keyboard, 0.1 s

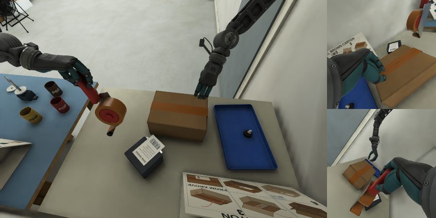R -280 362 373, 39 91 -15, 92 -39 6, 16, tips 17 30 124, 22 61 125, 6 60 125, -10 43 56. L 130 497 441, -21 98 -6, 34 13 93, 13, tips 15 -33 124, 21 -61 125, 4 -61 125, -12 -61 122. Base. Camera 1482, -3 81 58, 100 4 0

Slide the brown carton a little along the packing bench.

R> a5 f2 s13 k1 q1 j3 x15
